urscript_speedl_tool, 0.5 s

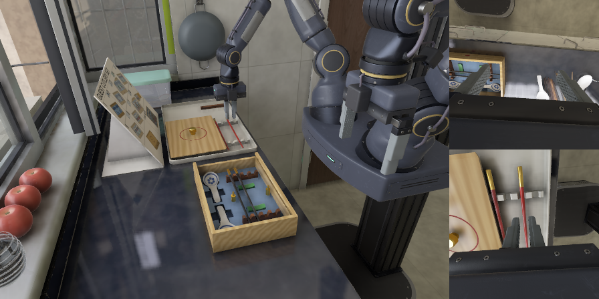R 3 494 1057, 0 100 0, 97 0 23, 14. L 231 281 451, 0 100 0, 23 0 -97, 110. Base. Camera 557, -2 52 85, 100 4 0

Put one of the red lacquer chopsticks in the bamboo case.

speedl(in_tool([-0.038, 0.000, 0.061, 0.00, 0.00, 0.02]), a=5) # right
rq_move(223) # right
speedl(in_tool([0.000, 0.000, 0.000, 0.00, 0.00, 0.00]), a=5) # left
rq_move(0) # left
set_base([0.000, 0.000, 0.000])
